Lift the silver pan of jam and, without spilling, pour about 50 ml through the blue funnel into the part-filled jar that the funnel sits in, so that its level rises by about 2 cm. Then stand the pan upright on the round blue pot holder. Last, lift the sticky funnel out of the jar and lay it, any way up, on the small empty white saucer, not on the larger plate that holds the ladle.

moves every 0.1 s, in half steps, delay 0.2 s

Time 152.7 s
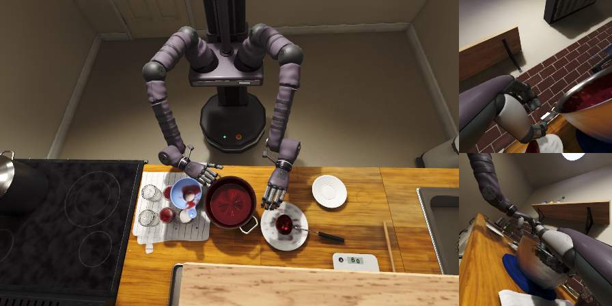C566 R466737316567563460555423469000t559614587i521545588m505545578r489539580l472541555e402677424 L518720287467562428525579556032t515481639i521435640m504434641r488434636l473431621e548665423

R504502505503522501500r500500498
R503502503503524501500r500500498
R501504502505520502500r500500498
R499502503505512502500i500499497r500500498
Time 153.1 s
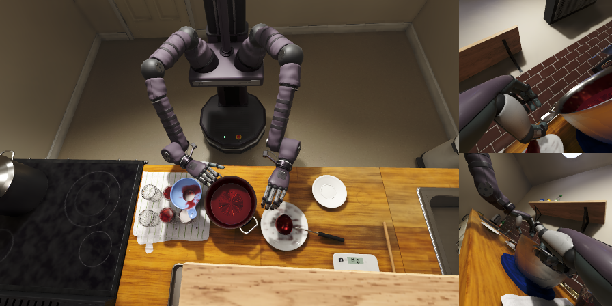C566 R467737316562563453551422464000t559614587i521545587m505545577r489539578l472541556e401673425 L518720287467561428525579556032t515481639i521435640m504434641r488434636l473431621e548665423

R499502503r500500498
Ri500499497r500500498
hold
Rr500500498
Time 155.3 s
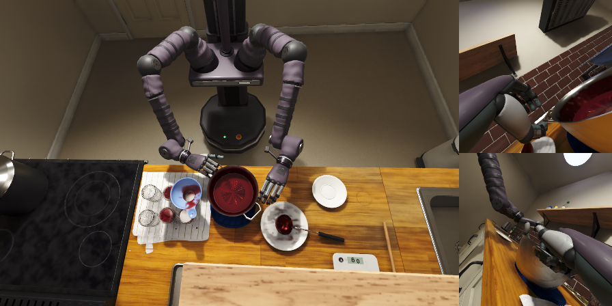C566 R467737328569563465557423473000t559614587i521545588m505545577r489539573l471540554e398671427 L516720293460561432531579553032t515481639i521435640m504434641r488434636l473431621e552663425

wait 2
R501504506503496501500
hold
L500496504
hold
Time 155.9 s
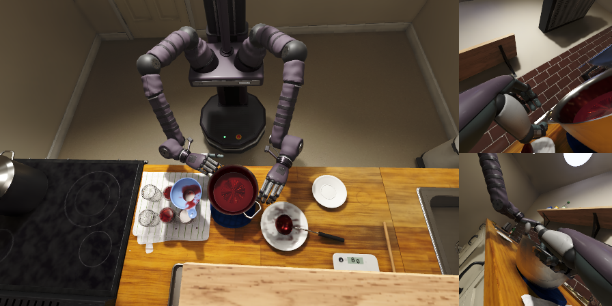C566 R467737328569563465557422473000t559614587i521545588m505545577r489539572l471540554e398671427 L515720293460561432531579553032t515481639i521435640m504434641r488434636l473431621e552663425

hold
hold
hold
R501502506505502502500 L498506501500498500500
R501502506505508502500 L497514497500494500500
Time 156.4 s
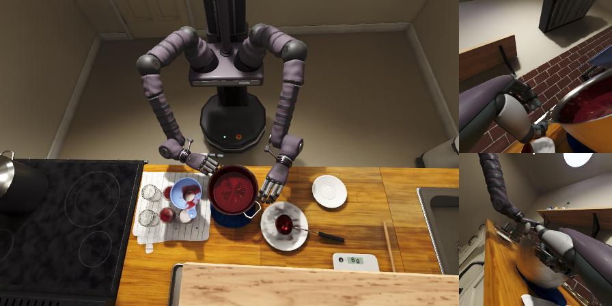C566 R467737328569563465557422473000t559614587i521545588m505545577r489539572l471540554e398671427 L515719294460561432531579553032t515481639i521435640m504434641r488434636l473431621e552663426

R500502504504518500500 L492524491500492500500
R499502503503524501500l500500499 L491528484
R499502503503530501500 L489528479500496500500
R498502501503532503500 L488524477
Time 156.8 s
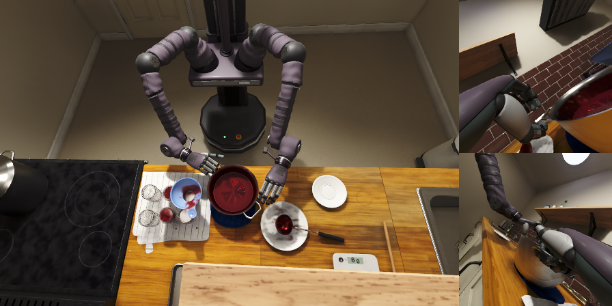C566 R467737328567563459554422468000t559614587i521544587m505545577r489540573l471541554e397668429 L514723292462562431529579554032t515481639i521435640m504434641r488434636l473431621e550665424

R496502502505528502500 L485522476
R496502500506522504500i500499497 L483522477
L487518480
L489514485
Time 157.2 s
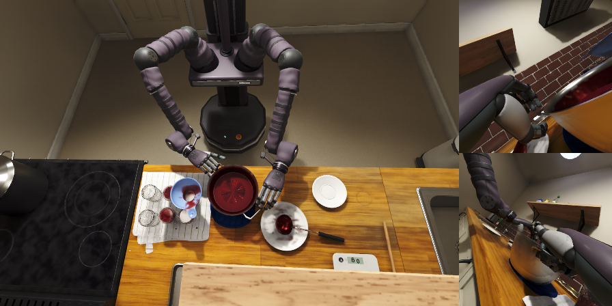C566 R467737327560562450549422461000t559614587i521543585m505545577r489540575l471540554e397664430 L513727288463562431528579555032t515481639i521435640m504434641r488434636l473431621e547671421

R494502501503506503500 L494506492
Ri500499497
hold
Lt500495500i500504500m500501499r500505500l500505500
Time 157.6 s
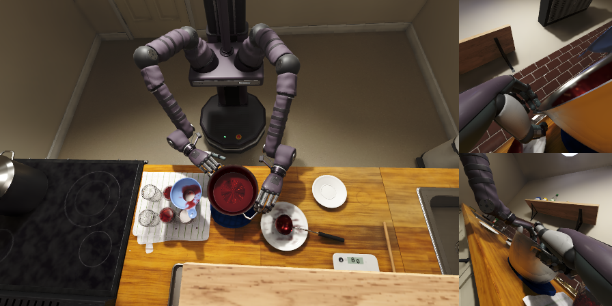C566 R467737327559563449548422460000t559614587i521543585m505545577r489540575l471540553e397663431 L511729285463561430528579554033t515481639i521435640m504432641r488434636l473431621e546674419

hold
Lt500495500i500504500m500501500r500505500l500505500
Lt500496500i500504500m500500501r500505500l500505500
Lt500496500i500504500m500500501r500505500l500505500
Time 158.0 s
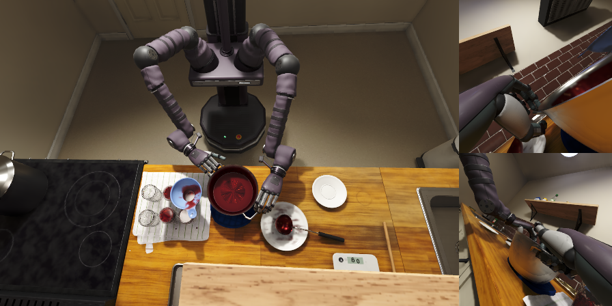C566 R467737327559562449548422460000t559614587i521543584m505545577r489540575l471540553e397663431 L511729285463561430528579554026t515477639i521439640m504431640r488439636l473436621e546674419

Li500504500m500501499r500505500l500505500
Lt500496500i500504500m500501499r500505500l500505500
Lt500496500i500504500r500505500l500505500
Li500504500r500505500l500505500
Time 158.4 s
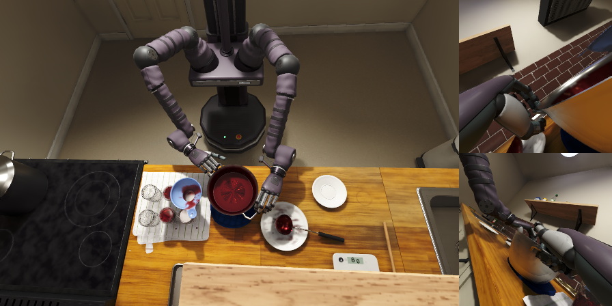C566 R467737327559562449548422460000t559614587i521543584m505545577r489540575l471540553e397663431 L511729285463561430528579554021t515473640i521444640m504430641r488445636l473442621e546674419

Lt500496500i500505500m500501500r500505500l500505500
Lt500496500i500505500r500505500l500505500
Lt500496500i500505500r500504500l500505500
Lt500496500i500505500l500503500
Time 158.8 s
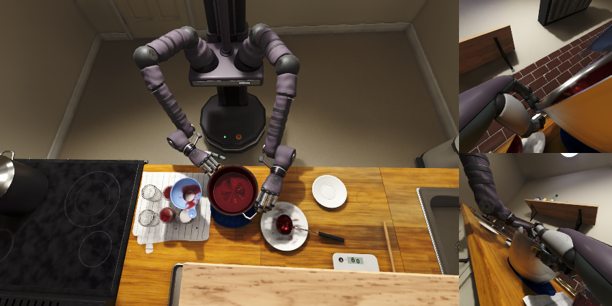C566 R467737327559562449548422460000t559614587i521543584m505545577r489540575l471540553e397663431 L511729285463561430528579554013t515468640i521449640m504429641r487451636l473448621e546674419

Lt500496500
Lt500496500
Lt500494498i499503498m500503499r500493500l500493500
Lt502484493i499509495m500506498
Lt501490496i499506497m500505499
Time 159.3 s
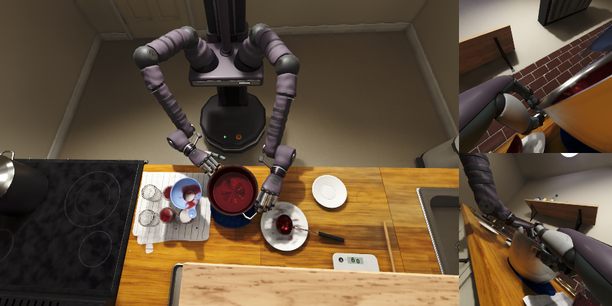C566 R467737327559562449548422460000t559614587i521543584m505545577r489540575l471540553e397663431 L511729285463561430528579554008t515464640i521453641m504429641r487453636l473451621e546674419

Lt501493497
Lt502485494i498510495m501506498
Lt503481492i498512494m501507497
Lt503480492i498512494m501508497
Lt504479490i499512493m501509497
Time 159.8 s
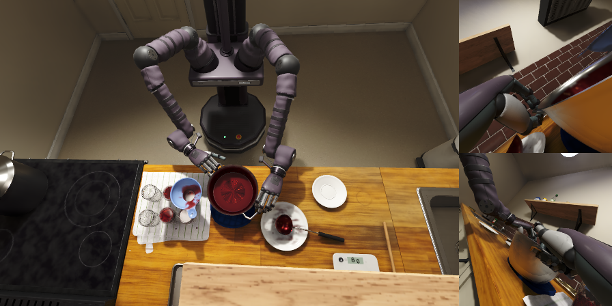C566 R467737327559562449548422460000t559614587i521543584m505545577r489540575l471540553e397663431 L511729285463561430528579554002t514460638i521455639m504430641r487447636l473444621e546674419

Lt504485494i499509495m501508498
Lt504483493i499510495
Lt505480492i498511495m500509498
Lt506477490i498513493m500510497
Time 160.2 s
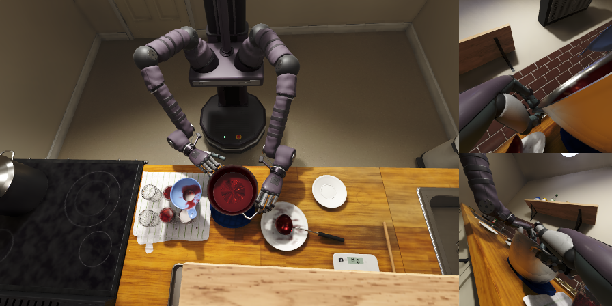C566 R467737327559562449548422460000t559614587i521543584m505545577r489540575l471540553e397663431 L511729285463561430528579554001t512458637i521455639m504430640r487447636l473444621e546674419

Lt506476489i498514492
L496496502i497515492m501511497r500501500l500501500
L496496502
L496496500r500502500
Lt508479490i500513494
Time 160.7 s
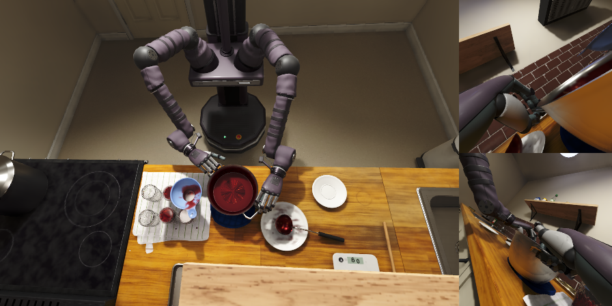C566 R467737327559562449548422460000t559614587i521543584m505545577r489540575l471540553e397663431 L511730285463561430528579555000t511454636i520457638m503431640r487447636l473445621e546675419

L500498500
L500498500
Lt511478489
L501498502
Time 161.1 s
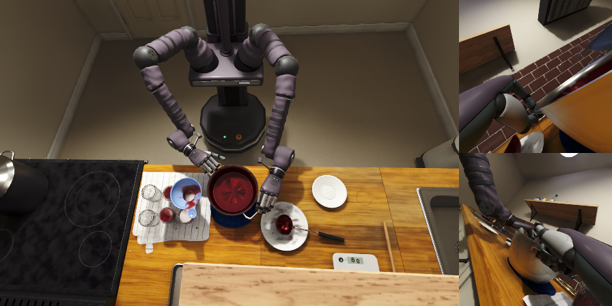C566 R467737327559562449548422460000t559614587i521543584m505545577r489540575l471540553e397663431 L510730284463561430528579554000t508455636i516459638m501432639r487449636l473445621e545675419

hold
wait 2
R494496501504504505500 L502490504500500500500
R494488501502504506500 L502482506498500501500
R494476501501502506500 L502472506497500503500
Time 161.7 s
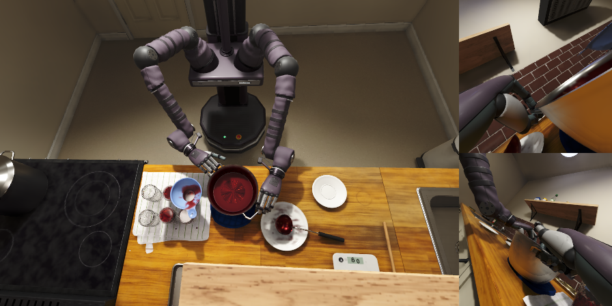C566 R467737327559562449548422460000t559614587i521543584m505545577r489540575l471540553e397663431 L510730284463561430528579554000t508454636i517459638m502432639r487449636l473445621e545675418

R494464501499502507500 L503460507495500504500
R494454502499502507500 L506448508493500505500t511477489i502512493m502507499
R496450502498502510500i500499497m500500497 L507442510
R496456502 L507442510493500503500
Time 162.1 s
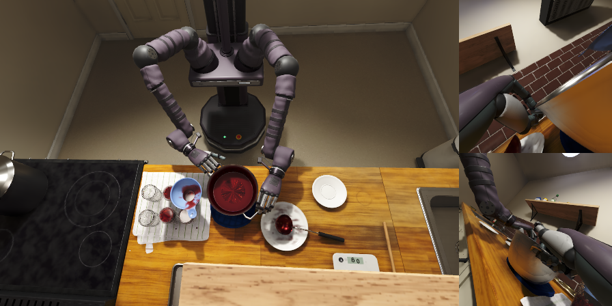C566 R467734327558563449549422461000t559614587i521543583m505545576r489539576l471540553e397661432 L511729284463560429526580554000t508456636i517460638m502435639r487449636l473445621e545673419

R494466501 L506452508
R494478501501502506500 L502464506
R494484501i500499497 Lt512476488m502504499l500501500
L502478504498502501500
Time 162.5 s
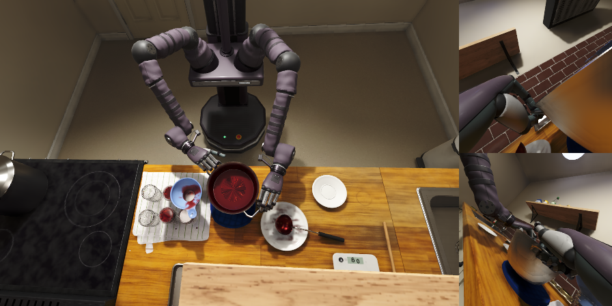C566 R467729327558563448551422462000t559614587i521543582m505545576r489539576l471540553e397658434 L511723285463558427524582553000t508456636i517460637m502435640r487449636l473445621e546670421

hold
hold
R495484504 L503472507
R496474506 L505462511
R498456510503502507500 L507444517497500499500
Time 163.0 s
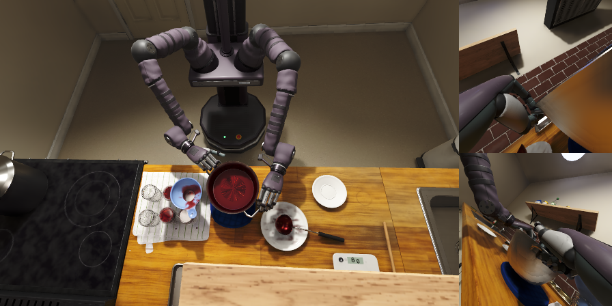C566 R467728327558563448551422463000t559614587i521543582m505545576r489539576l471540553e397657434 L511722285463558427523582553000t508456636i517461637m502435640r487449636l473446621e546670421

R497442514504502509500 L508428523497498499500
R492426517507502512500 L508410527497496499500
R486416517510502513500 L502400530497496499500t513475488m501504499
R474408511513502514500 L492390527499494498500
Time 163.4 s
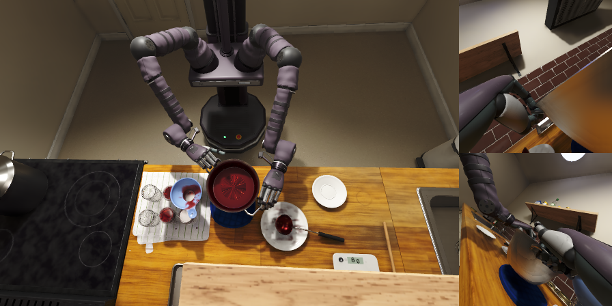C566 R467722328558563448551423463000t559614587i521543582m504545576r489539577l471540553e397652437 L512717287464558427523582553000t508456636i517461637m502435640r487449636l473446621e547663424

R464404507515502513500 L482384523501494497500
R453410503518502512500 L472386521504492494500
R444420501520502511500 L463398520506494493500
R439440505523504512500 L458416523507494491500
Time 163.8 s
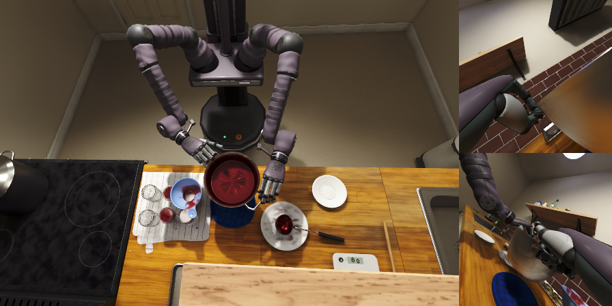C566 R464708330557567452554426460000t559614587i521543582m504545578r489540579l471540553e396644445 L511702291468559426521581555000t508456636i517461637m502435640r487449636l473446621e545651430

R438458507524504511500 L453432523509494490500
R438476512526504510500 L450448526510496489500
R437488516526504509500 L448458525510496489500t510476489i501511494m502508497
R440494517525502507500 L448464525510498489500
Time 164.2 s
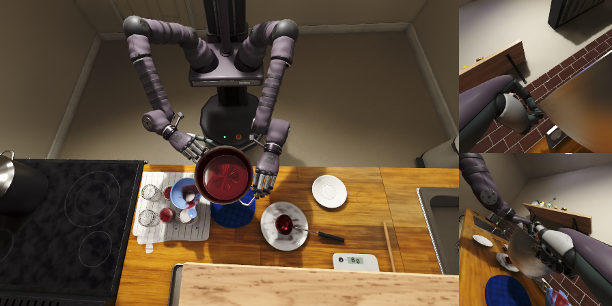C566 R455698331558570458554429455000t559614587i521543583m504545579r489540581l471540553e393641449 L505692293474564428522577560000t508456636i517461637m502435640r487449636l473446621e537643435

R443498518524502505500 L446464526510498489500
R444496518524500505500 L444464527511498491500i496507496m501505498
R444496518524498505500 L442464527513496490500i496506496
R444496518525498507500 L442464527512496488500i496507496
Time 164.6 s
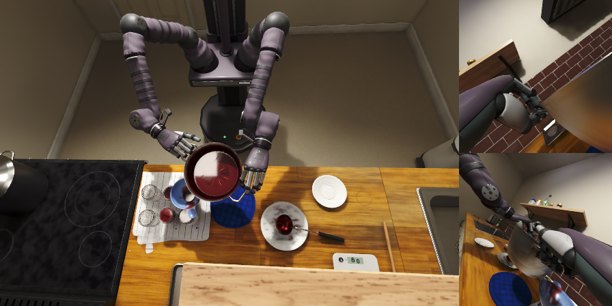C566 R445696334562570465551430449000t559614587i521543583m504545579r489540582l471540553e390642451 L497690297480571432526570566000t513457637i523463637m504438639r487449636l473446621e528639438

R447498519525498507500 L444464527510496489500i497509494
R451496517523498507500 L449464524509498490500
R459498516521498508500 L455466522508498492500
R472498512 L466468517506498493500i495506496
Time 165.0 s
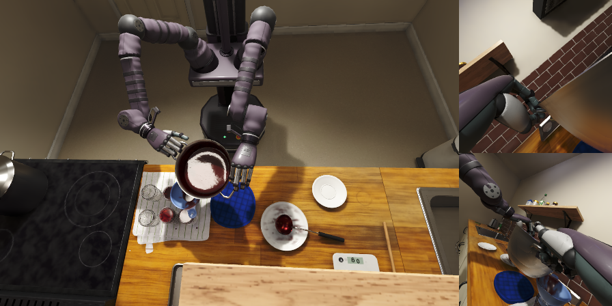C566 R436695336567569472548431445000t559614587i521543583m504545579r489540582l471540553e388643451 L488688300486577438528563572000t513456637i523463637m504437639r487449636l473446621e515636441

R484500509515500513500 L476470515
hold
Li499510494
R502504506
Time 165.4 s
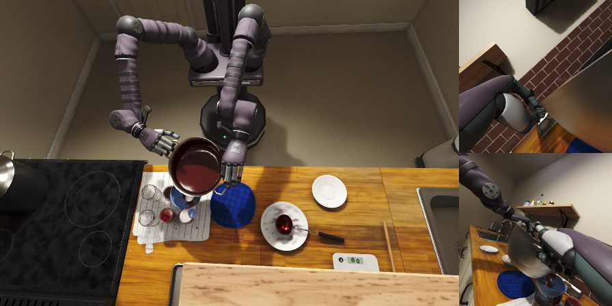C566 R431694338570567476546432443000t559614587i521543583m504546579r489540582l471540553e387644451 L482687302490580441529559575000t510456637i519461638m503436639r487449636l473446621e507636443

R502504506510500518500
hold
hold
L501482506500502500500
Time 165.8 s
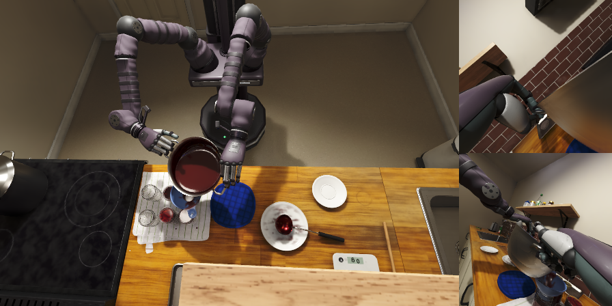C566 R430694338570567476546432443000t559614587i521543583m504546580r489540582l471540553e387644451 L482686303490580441529559575000t510456637i519461637m503437639r487449636l473446621e506636444

hold
hold
hold
hold
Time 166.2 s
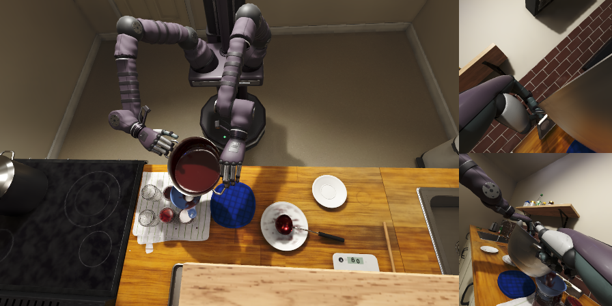C566 R430694338570567476546432443000t559614587i521543584m504546580r489541582l471540553e387644451 L482686302491580441529559575000t510456637i519461637m503436639r487449636l473446621e506636444

hold
hold
hold
hold
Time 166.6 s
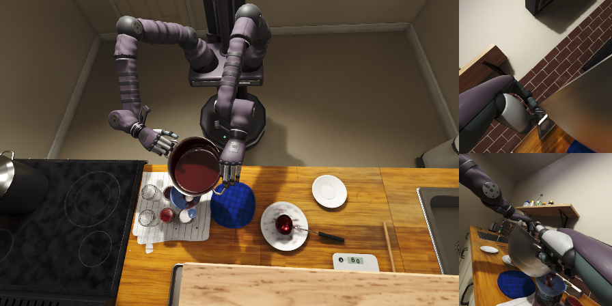C566 R430694338570567476546432443000t559614587i521543584m504546580r489541583l471540553e386644451 L482686302491580441529559575000t510456637i519461637m503436639r487449636l473446621e506636444

hold
hold
R504496505515500515500 L502478504504502498500
R504490505518500512500 L499472503508502494500
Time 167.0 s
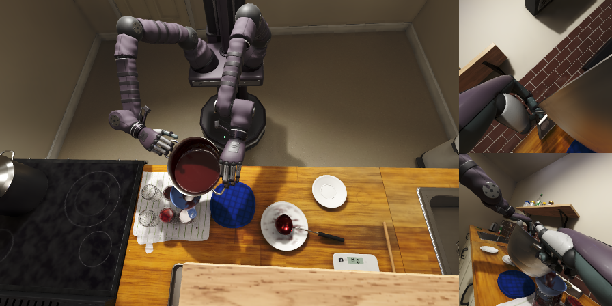C566 R430694338570567476546432443000t559614587i521543584m504546580r489541583l471540553e386644451 L482686302491580441529559575000t510456637i519461637m503436639r487449636l473446621e506636444

R504486505523500507500 L498466501511502491500
R504486505523498507500 L498464501513502490500
R504488505
hold
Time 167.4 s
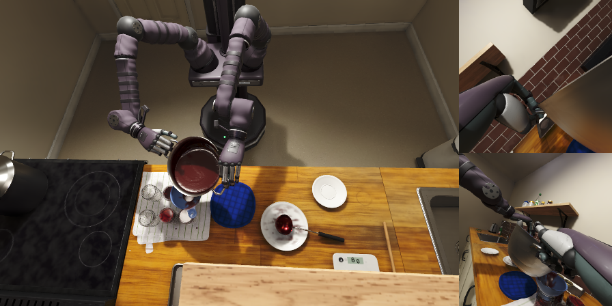C566 R430693338573566480543433439000t559614587i521543584m504546580r489541582l471540553e387644450 L482684302493583445531554578000t510456637i519461637m503436639r487449636l473446621e504637443

L502482506502502499500
hold
hold
R504502505
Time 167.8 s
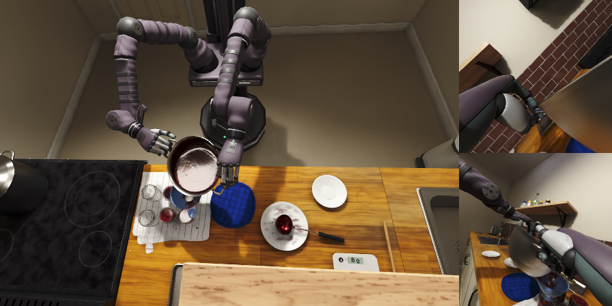C566 R430691338574565482542434438000t559614587i521543584m504546580r489541583l471540553e387644450 L481683302495585447532551580000t510456637i519461637m503436639r487449636l473446621e504638442

R504500505512498517500 L501484506
R504496505513498514500 L501480506504502498500
R504494505515498513500 L500476504506502498500
R504492505516498513500 L500474504507502495500
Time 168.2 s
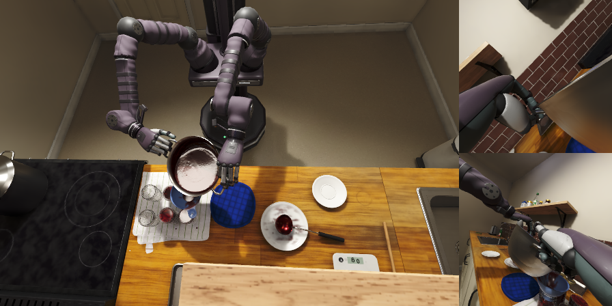C566 R430691338574565482542435437000t559614587i521543584m504546580r489541583l471540553e387644450 L481682302495585447532551580000t510456637i519461637m503436639r487449636l473446621e504638442

R504492505516498513500 L500476504507502495500
hold
hold
hold
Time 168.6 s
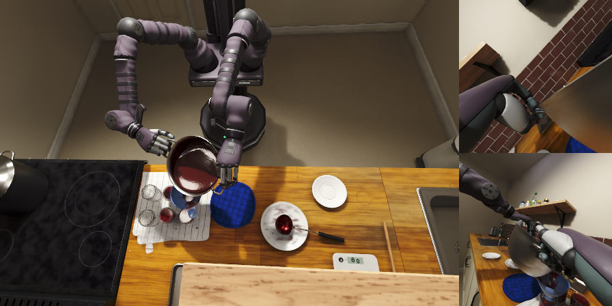C566 R430690338576563485540436435000t559614587i521543584m504546580r489541583l471540553e387645450 L481681302498587451534547582000t510456637i519461637m503436639r487449636l473446621e504639441

hold
hold
hold
hold
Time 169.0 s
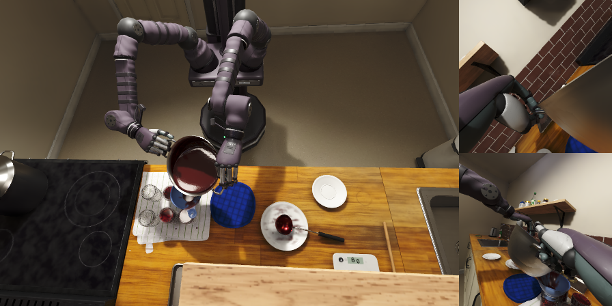C566 R430690338576563485540436434000t559614587i521543584m504546580r489541583l471540553e387645450 L481681302498587451534546582000t510456637i519461637m503436639r487449636l473446621e504639441

hold
hold
hold
hold
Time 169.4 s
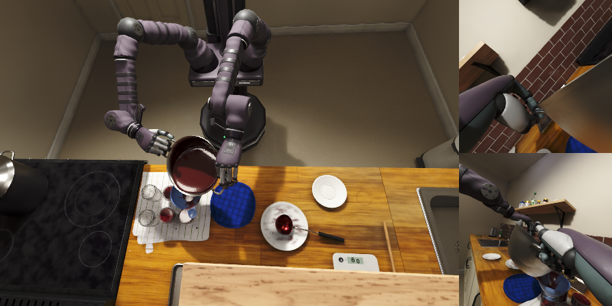C566 R430690338576563485540436434000t559614587i521543584m504546580r489541583l471540553e387645450 L481681302498587451534546582000t510456637i519461637m503436639r487449636l473446621e504639441

hold
hold
hold
R505498507511498515500 L500480504502502499500
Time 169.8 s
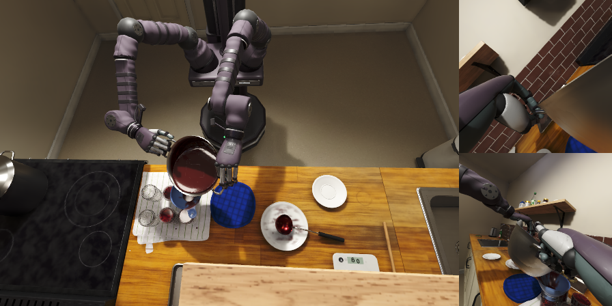C566 R430690338576563485540436434000t559614587i521543584m504546580r489541583l471540553e387645450 L481681301498587451534546582000t510456637i519461637m503436639r487449636l473446621e504639441

R504494505515498513500 L499476503506502498500
R504490505516498513500 L498474501507502497500
R504490505516496513500 L498474501508502494500
R504494505515496513500
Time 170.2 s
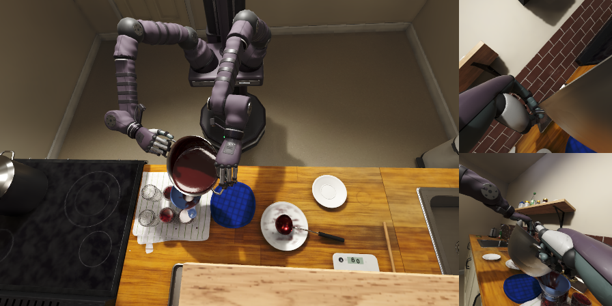C566 R430689338577562486539437433000t559614587i521543584m504546580r489541583l471540553e387645449 L481680301499588453534545583000t510456637i519461637m503436639r487449636l473446621e503640440

R505496507
hold
hold
hold
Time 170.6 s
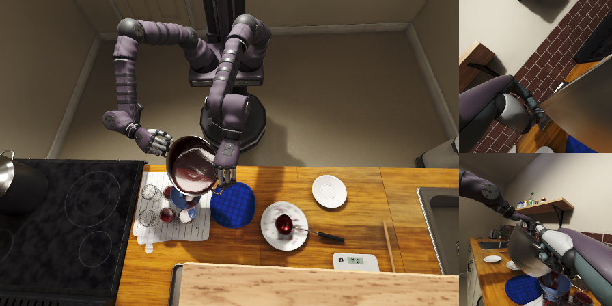C566 R430688338578561488538438431000t559614587i521543584m504546580r489541583l471540553e387645449 L481679301501590455536541584000t510456637i519461637m503436639r487449636l473446621e503642438

hold
hold
hold
hold
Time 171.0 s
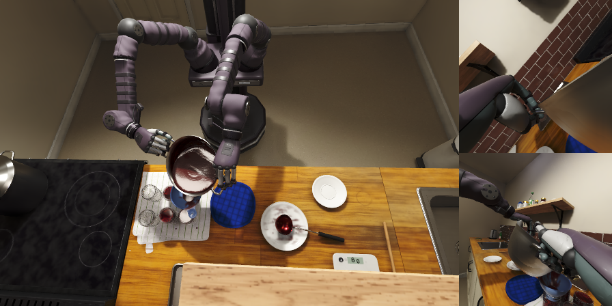C566 R430688338578561488538438431000t559614587i521543584m504546580r489541583l471540553e387645449 L481679301501589455536541584000t510456637i519461637m503436639r487449636l473446621e503642438

hold
hold
hold
hold
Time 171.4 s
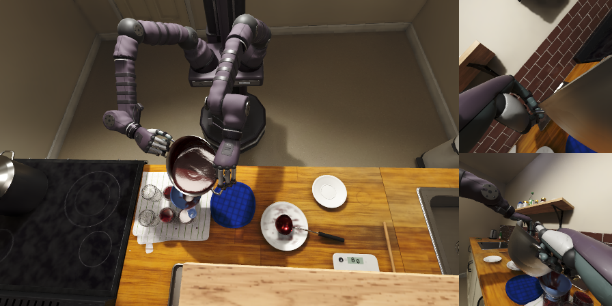C566 R430688338578561488538438431000t559614587i521543584m504546580r489541583l471540553e387645449 L481679301501589455536541584000t510456637i519461637m503436639r487449636l473446621e503642438

hold
hold
hold
hold
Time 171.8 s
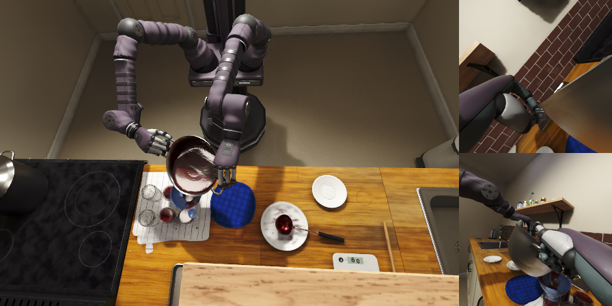C566 R430688338578561488538438431000t559614587i521543584m504546580r489541583l471540553e387645449 L481679301501589455536541584000t510456637i519461637m503436639r487449636l473446621e503642438

hold
hold
hold
hold
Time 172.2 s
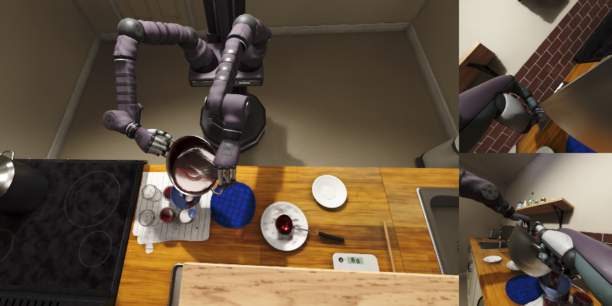C566 R430688338578561488538438431000t559614587i521543584m504546580r489541583l471540553e387645449 L481679301501589455536541584000t510456637i519461637m503436639r487449636l473446621e503642438

hold
hold
hold
R507510506501496522500 L505494511494502507500
